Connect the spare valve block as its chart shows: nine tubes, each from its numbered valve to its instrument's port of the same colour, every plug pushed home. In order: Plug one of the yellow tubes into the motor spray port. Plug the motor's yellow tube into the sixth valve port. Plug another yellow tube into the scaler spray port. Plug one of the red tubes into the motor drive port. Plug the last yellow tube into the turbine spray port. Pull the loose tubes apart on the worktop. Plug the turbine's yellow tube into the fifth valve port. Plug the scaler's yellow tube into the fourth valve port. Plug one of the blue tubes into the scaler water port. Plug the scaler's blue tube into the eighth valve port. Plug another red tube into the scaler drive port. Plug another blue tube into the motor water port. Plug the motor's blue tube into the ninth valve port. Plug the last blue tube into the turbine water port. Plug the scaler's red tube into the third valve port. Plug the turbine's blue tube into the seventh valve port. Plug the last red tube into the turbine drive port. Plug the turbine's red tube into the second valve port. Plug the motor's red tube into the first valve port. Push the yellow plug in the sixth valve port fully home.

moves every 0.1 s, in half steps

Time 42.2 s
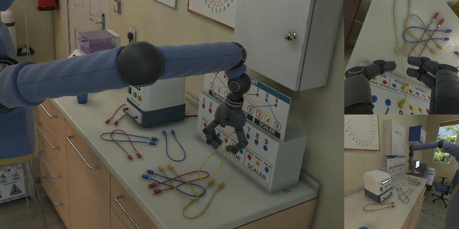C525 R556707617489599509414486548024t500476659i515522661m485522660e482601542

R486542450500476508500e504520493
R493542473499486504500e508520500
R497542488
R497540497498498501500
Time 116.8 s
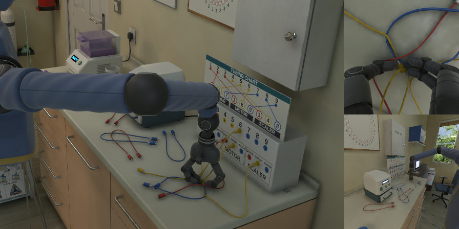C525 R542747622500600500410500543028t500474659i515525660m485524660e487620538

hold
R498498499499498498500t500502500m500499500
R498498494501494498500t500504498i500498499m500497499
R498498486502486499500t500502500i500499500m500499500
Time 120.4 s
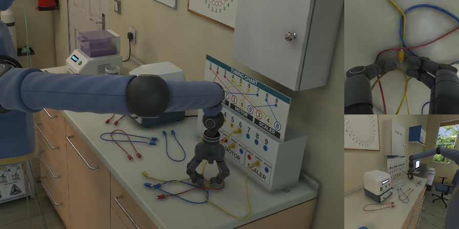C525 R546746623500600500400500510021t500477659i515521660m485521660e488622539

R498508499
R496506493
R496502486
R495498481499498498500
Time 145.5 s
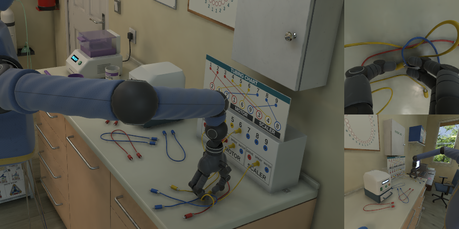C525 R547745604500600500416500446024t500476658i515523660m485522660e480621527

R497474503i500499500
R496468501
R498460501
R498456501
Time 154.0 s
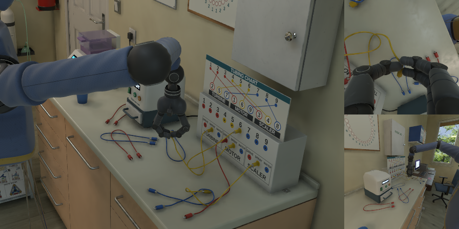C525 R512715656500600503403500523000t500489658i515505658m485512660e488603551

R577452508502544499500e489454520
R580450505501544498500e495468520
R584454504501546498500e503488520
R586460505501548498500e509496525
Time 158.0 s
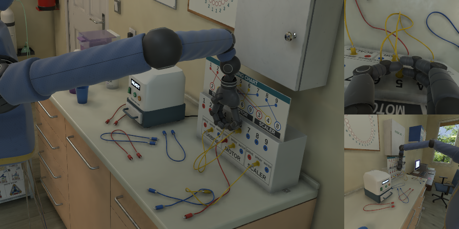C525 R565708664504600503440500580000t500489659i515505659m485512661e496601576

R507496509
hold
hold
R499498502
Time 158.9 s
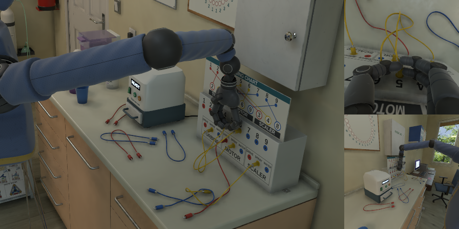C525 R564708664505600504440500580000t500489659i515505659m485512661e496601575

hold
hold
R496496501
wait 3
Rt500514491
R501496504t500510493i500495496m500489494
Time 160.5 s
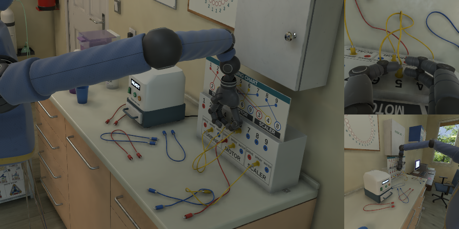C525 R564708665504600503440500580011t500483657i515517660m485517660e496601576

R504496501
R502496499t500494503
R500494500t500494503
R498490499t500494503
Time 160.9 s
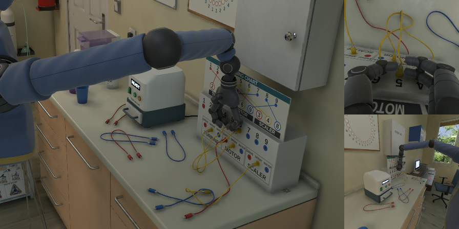C525 R565708665505600503440500580014t500480658i515517660m485517660e496601576

R493486498
R485476492500500500500t500498502
R477468484500502500500t500498499i500504500m500504500
R470466467498506501500i500505500m500506500e478468473
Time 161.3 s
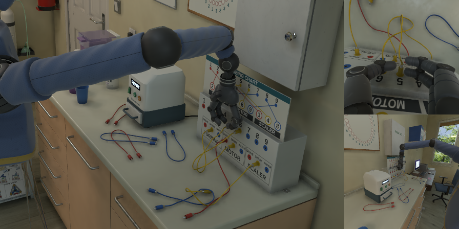C525 R562704662505600503440500580019t500476660i515518660m485517660e494599572

R464472445499512502500t500499498m500505500e470462460
R460482424499518502500t500500499i500503500e472484435
R461496403499522502500e473508416
R466512391499526504500e473524410
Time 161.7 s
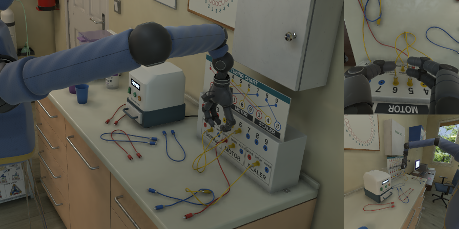C525 R555701646504600502451501587024t500476658i515522660m485522660e487594558

R470524390499530504500e472530414
R477538394497530505500e477536423
R485550400497530503500e481544431
R491560413497526503500e487546444
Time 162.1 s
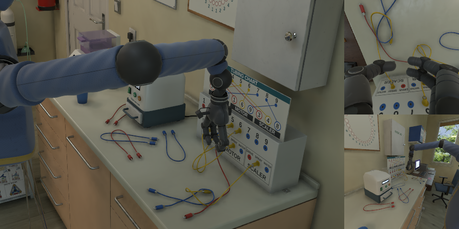C525 R550709622502600501472500596024t500476658i515523660m485522660e481601539

R495564429499522502500e492546457
R499562452499516502500e499540473
R500560469498512501500
R499556488e510544491
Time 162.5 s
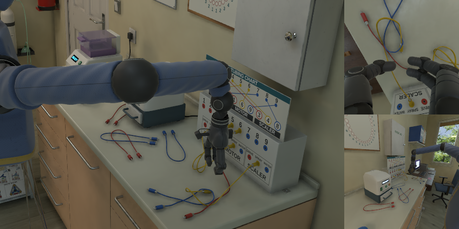C525 R551724610500600500485500599024t500476658i515523660m485522660e480609532

R497550497
R496544499500500500500
R496534501
R499524502
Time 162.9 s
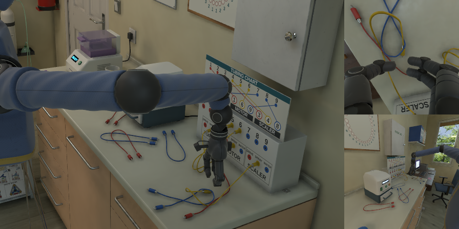C525 R550734609500600499485501599024t500476658i515523660m485522660e482616532

R497514503
hold
hold
R498496501
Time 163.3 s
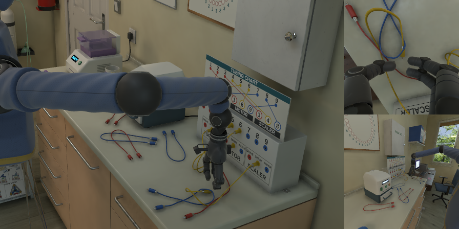C525 R550737609500600499485501599024t500476658i515523660m485522660e482617532

hold
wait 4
R499496502
hold
R497496503
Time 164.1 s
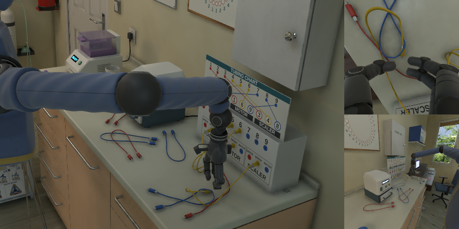C525 R551737609500600500485500599024t500476658i515523660m485522660e482617532

hold
hold
R489496499500498500500t500503500i500497500m500498500
R479494498500494500500t500503499i500499499m500498499
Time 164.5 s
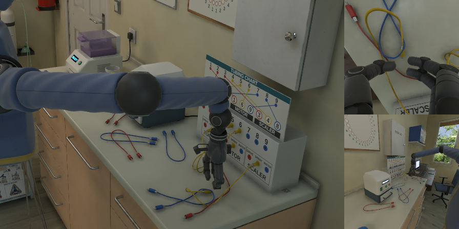C525 R550737609500600500485500599024t500476658i515522660m485522660e482617531

R463492494500488500500t500502500i500498500m500498500
R451492488500484500500t500502499m500498499
R447496488502486499500t500504498i500497499m500497499e476504467
R447500490502486499500t500501500i500499500m500499500e477504469
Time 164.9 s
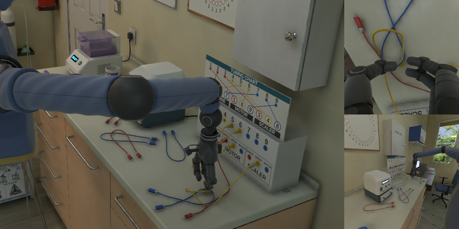C525 R541736607500600500475500597018t500480657i515520660m485519659e477617525

R452504492500488500500t500499502m500501501
R459510493499490502500t500498502i500501501m500501501
R467514494501494502500
R476516496500496500500
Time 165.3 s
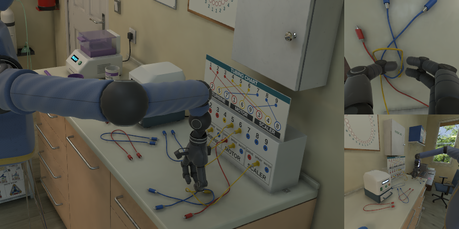C525 R532738605500600500468500595019t500479659i515520660m485520660e474619520

R485518498
R494520502
R497518503
R499512502
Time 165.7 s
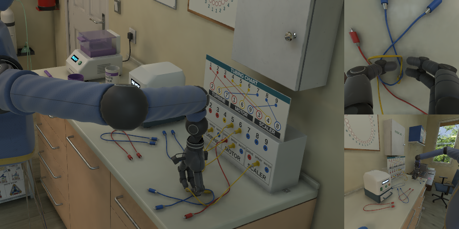C525 R531743605500600500467500594019t500479659i515520660m485520660e474621519

R498506501
hold
R496498501
Rt500505500i500496500m500496500
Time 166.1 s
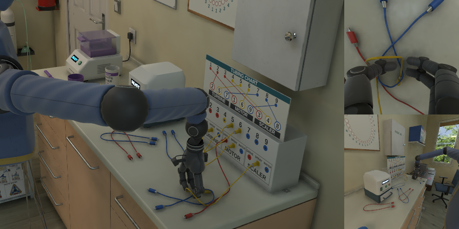C525 R531745605500600500467500594019t500479659i515520660m485520660e474622519

Ri500495500m500495500
Rt500505500i500495500m500495500
Rt500504500i500495500m500495500
Rt500503500i500495500m500495500
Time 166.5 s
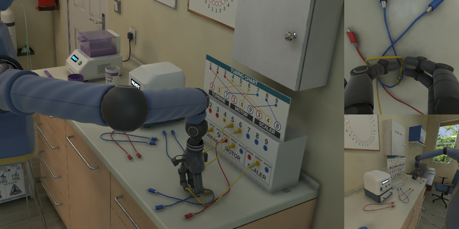C525 R531745605500600500467500594008t500484659i515515660m485514660e475622519

Rt500503500i500495500m500495500
Rt500504500i500495500m500495500
Rt500504500i500495500m500495500
Rt500504500i500495500m500495500
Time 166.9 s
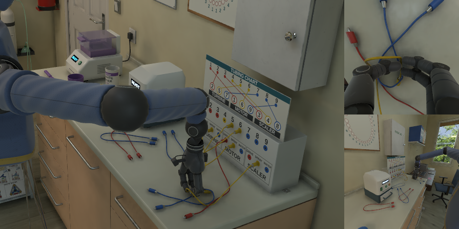C525 R531745605500600500467500594000t500489659i515509660m485509660e475622519

Rt500505500i500495500m500495500
Ri500495500m500495500
Rt500505499
Rt500503497i500497498m500497498
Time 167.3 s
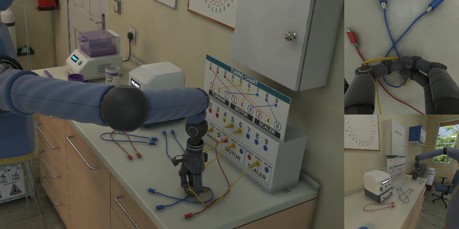C525 R531745605500600500467500594000t500491660i515506662m485504661e475622519

Rt500508494i500493495m500494496
Rt500512491i500489493m500490494
Rt500513491i500488493m500490494
hold
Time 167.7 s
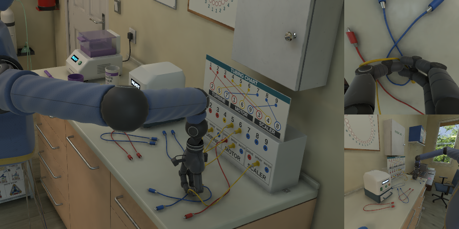C525 R531745605500600500467500594000t500492659i515505661m485502659e475622519

hold
hold
hold
hold
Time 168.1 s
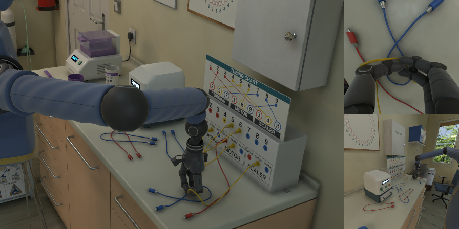C525 R531745605500600500467500594000t500492659i515505661m485502659e475622519

R494492500
R492488500500502500500
R487480499e495494497
R483476498500504500500e489490491
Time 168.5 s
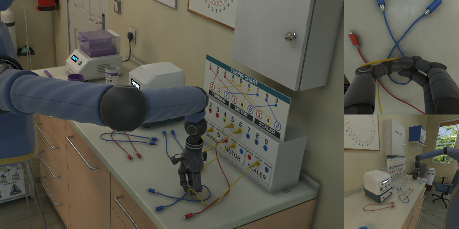C525 R530743604500600500468500595000t500492659i515505661m485502659e474621519

R477476498500508500500
R473478499501510502500
R469482502501510502500
R468486503498512501500
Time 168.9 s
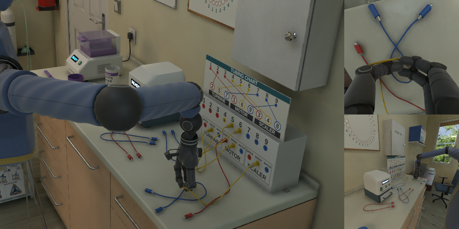C525 R524739604500600501474499597000t500492659i515505661m485502659e471620516

R466490505498514501500
R467494509500516500500
R469498517500518500500
R474504526501520502500
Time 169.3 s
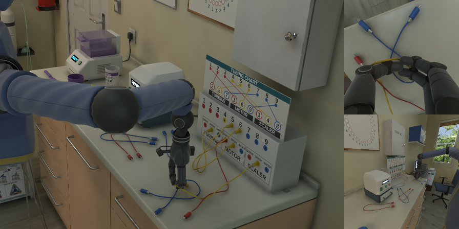C525 R518738606500600500486500599000t500492659i515505661m485502659e470621514

R475506532501522502500
R475508532500522500500e512496513
R477510529500520500500e512496515
R480510526500516500500e511504511
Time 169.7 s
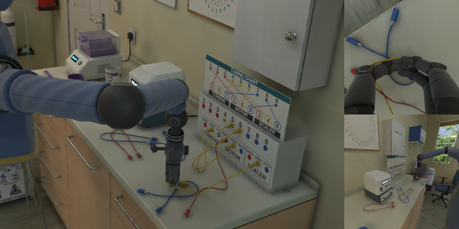C525 R513740612500600500503500600000t500492659i515505661m485502659e473620518

R484514517500510500500
R489516511
R494514508502502499500
R495508505
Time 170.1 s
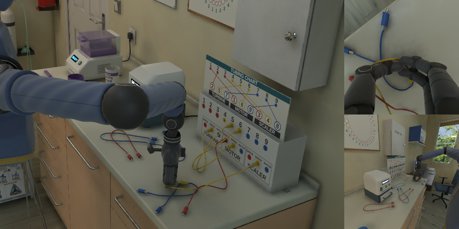C525 R511744615500600500508500600000t500492659i515505661m485502659e475621520

R497502503500500500500
hold
hold
hold
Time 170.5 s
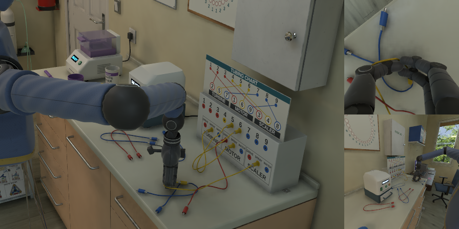C525 R511745615500600500508500600000t500492659i515505661m485502659e475622521

hold
hold
hold
R498492501
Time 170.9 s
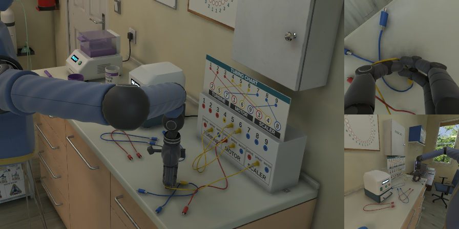C525 R511745615500600500507500600000t500492659i515505661m485502659e475622521

R500486500
R500478500
R502472501
R503468503
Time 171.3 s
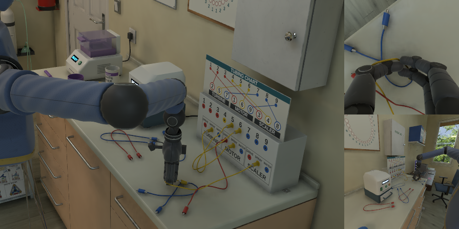C525 R512740615500600500507500600000t500492659i515505661m485502659e474620520

R502468506
R497476513498498499500
R490484525498496499500
R487490535500494500500e515488523
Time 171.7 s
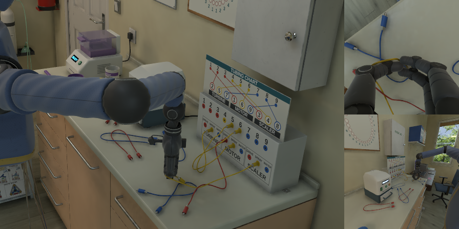C525 R511736619500600500505500600000t500492659i515505661m485502659e475618522

R484496540500492500500e517488524
R482498540500492500500
R483502536500494500500
R488508526500496500500
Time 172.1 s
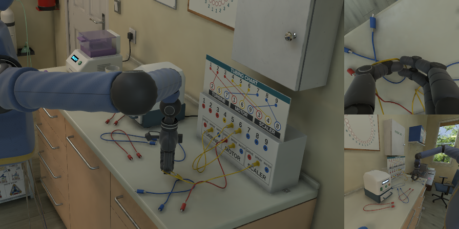C525 R508737627500600499500501600000t500492659i515505661m485502659e480616529

R490516517
R492522510502498499500
R495524505
R497524503
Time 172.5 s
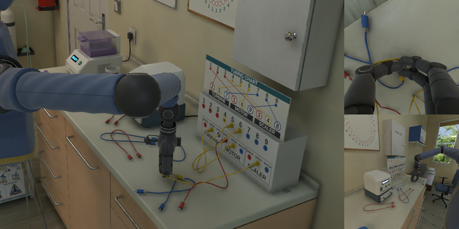C525 R507742629500600500499500600000t500492659i515505661m485502659e482618531

R495522505e505510505
R495516505
R497508503t500512492i500489494m500492495
Rt500506495i500496496m500499497
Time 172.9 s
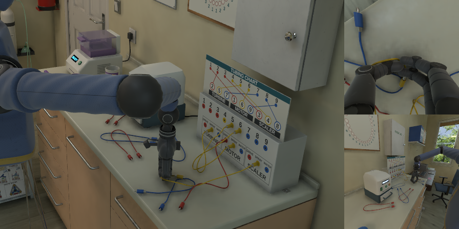C525 R507746629500600500499500600000t500492659i515505661m485502659e483619532

R498498501t500493500i500508499m500511500
Rt500485500i500516499m500518501
Rt500483502i500518500m500516501
Rt500488501i500512501m500512501
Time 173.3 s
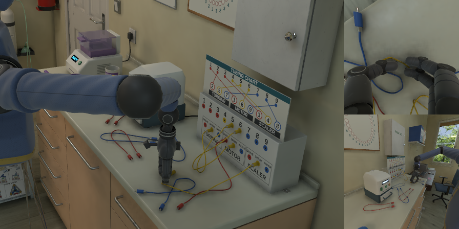C525 R507746629500600500499500600019t500478659i515520660m485518660e483619532

Rt500495499
Rt500499499i500501500
hold
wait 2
R499494502
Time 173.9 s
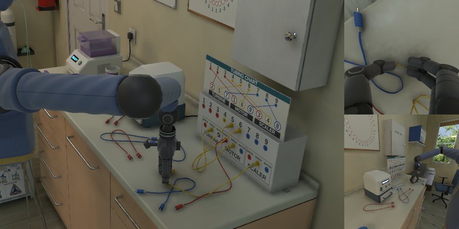C525 R507746629500600500499500600024t500476658i515523660m485522660e483619532

R501488502
R504480501
R509476502
R514472506500494500500
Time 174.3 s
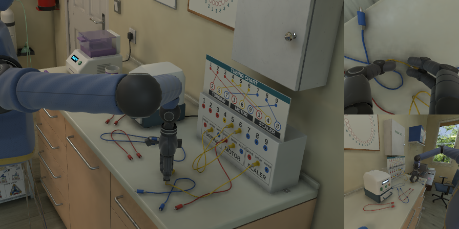C525 R509743629500600500499500600024t500476658i515523660m485522660e482618532

R517472510500488500500
R520474513498482501500
R523474515498480501500
R518480512500484500500
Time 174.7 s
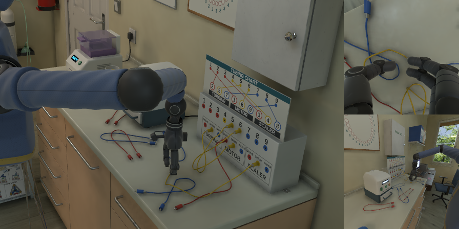C525 R514737632500600500487500599024t500476658i515523660m485522660e483615535

R510488508499490498500e502492506
R503492503e501494504
R499494502500498500500
hold
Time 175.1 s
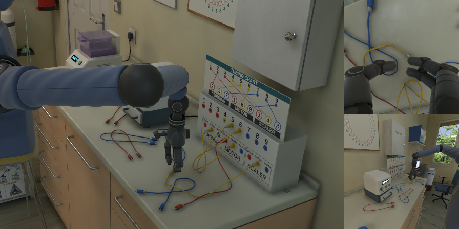C525 R515736632500600500482500598024t500476658i515523660m485522660e484613536

hold
hold
hold
R496490501
R496482501
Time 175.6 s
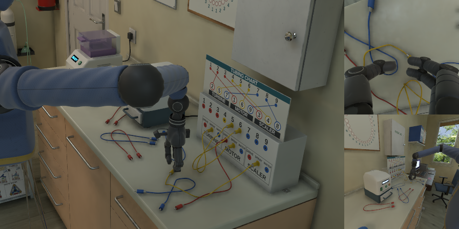C525 R515735632500600500482500598024t500476658i515523660m485522660e483613536

R496472501500496500500
R496462501500490500500
R494462500499476498500
R487472497499458498500e490484492
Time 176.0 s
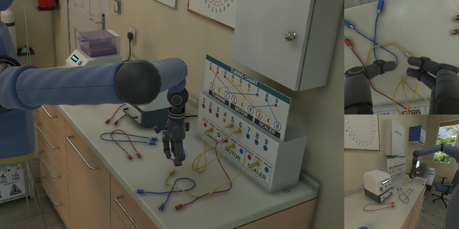C525 R514728632501600500468500595024t500476658i515523660m485522660e482611534

R481488493500438500500e489488491
R479502491500424500500e491498490
R477514492498420501500e495506489
R479518493500424500500e497510490
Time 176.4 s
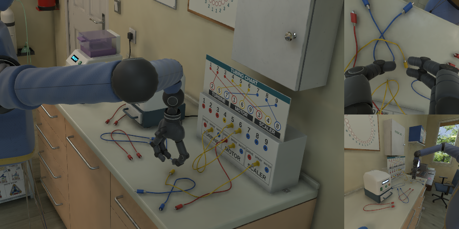C525 R510730630500600500423500563024t500476658i515523660m485522660e480609533

R482524495500438500500e500512492
R486528495500458500500
R491530498500476500500
R496526501500490500500
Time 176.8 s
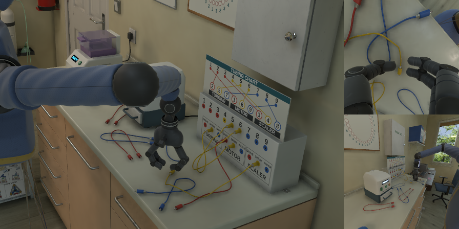C525 R508737629500600500408500539024t500476658i515523660m485522660e480611532

R496518501
R496508501
R496502501
hold
hold
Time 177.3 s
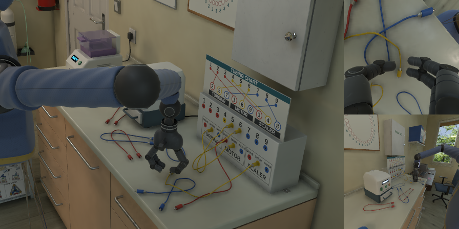C525 R508739629500600500408500539024t500476658i515523660m485522660e481613532

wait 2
R502500506t500502500i500499500m500499500
R504504514500502500500t500506498i500497499m500496498
R508512523500504500500t500502500i500499500m500499500
R512516528500506500500t500505498i500496498m500496498
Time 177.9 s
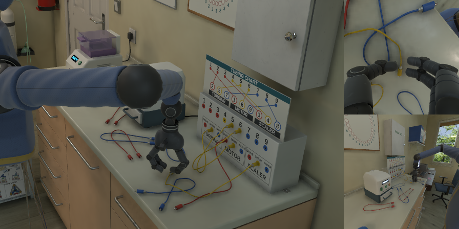C525 R510741632500600500408500540019t500480658i515521659m485520659e483613535

R511518526t500500501i500498501m500499501
R507518519500504500500t500501500i500498500m500498500e513508517
R503518510t500498501i500501501m500501501e509510510
R499516504i500500501e505512503
